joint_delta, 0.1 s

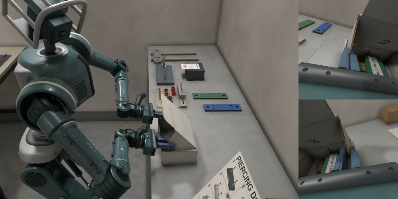R joints 53 36 -101 118 -31 -87 104, 473 -101 102, 98 2 -21, 1 -100 -3, 14. L joints 48 36 -96 117 -35 -85 100, 476 104 99, 98 0 -20, 1 -100 2, 2. Torso joints 390. Base. Camera 335 -964 889, 4 84 -55, 100 -5 0

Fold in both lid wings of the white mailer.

R496505499513496492497500 L500498500498503497496498 B500500500
